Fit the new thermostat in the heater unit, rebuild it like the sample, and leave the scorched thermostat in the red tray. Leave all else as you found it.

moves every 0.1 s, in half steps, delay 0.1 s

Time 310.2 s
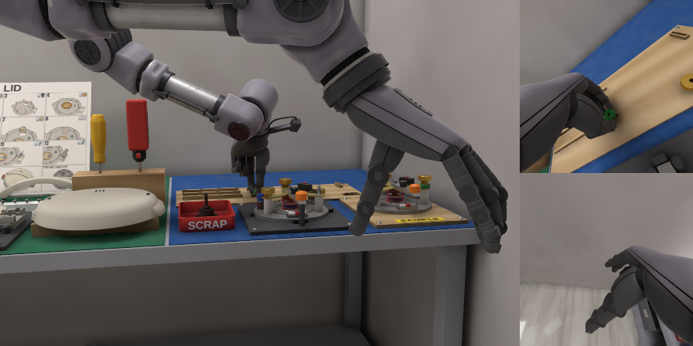C510 R541537375500600500595500470096t515488623i526605624m505606625r484606622l460602603e436475375 L500561543500600500516500401017t515470625i522436625m505440626r489460566l473462559e428482511

Lt500497499i500499500m500502499
Lt501491498i500500499m500504499r500500498l500500499
Lr500500497l500500497
L501498498i500503499m500504498r500500497
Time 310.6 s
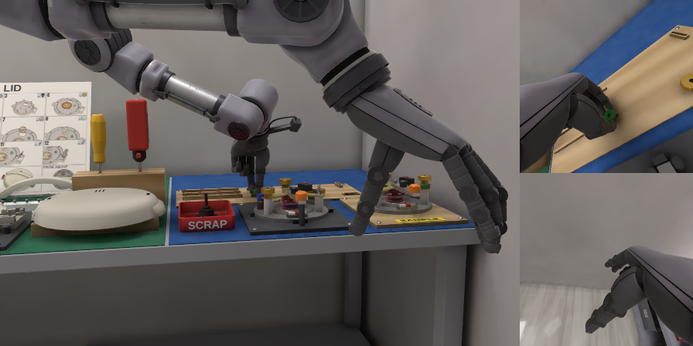C510 R541537375500600500595500470096t515488623i526605624m505606625r484606622l460602603e436475375 L500561543500600500516500401016t515469624i522436625m505440626r489460565l473462559e428482511

L501488498t501493498i500504499m500505498r500500497l500500498
L500474500r500500497l500500498
L499456502r500500497l500500498
L500442500r500500497l500500498
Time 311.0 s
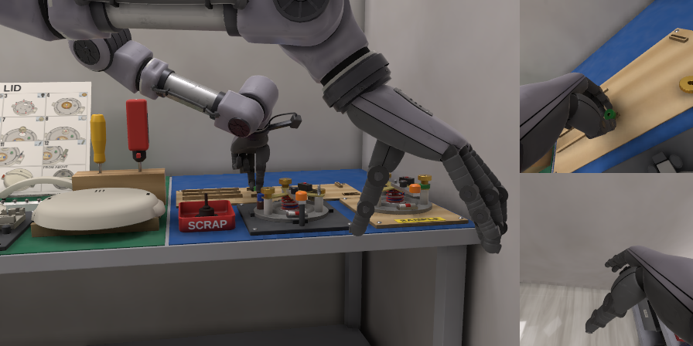C510 R541537375500600500595500470096t515488623i526605624m505606625r484606622l460602603e436475375 L500557543500600500516500401015t515468624i522436625m505441625r489460561l473462555e426481514

L507426490t500492498r500499497l500499498
L516424475t500491498i500504499m500505498l500499498
L533446450t500490497i500505499m500506497r500499498l500499498
L547476428r500499498l500499498
